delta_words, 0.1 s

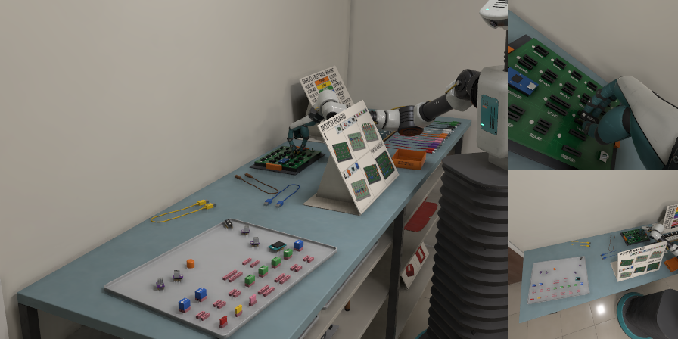R 168 676 2303, -5 100 0, -88 -4 47, 12, tips 15 32 124, 24 59 126, 6 59 125, -10 42 57, -21 41 52. Base. Camera 722, 0 31 95, 100 0 0

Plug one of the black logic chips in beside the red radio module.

R down 1 tipaway 0 open 6t500498500i500502500m500504500r500499500l500500500 B500500500
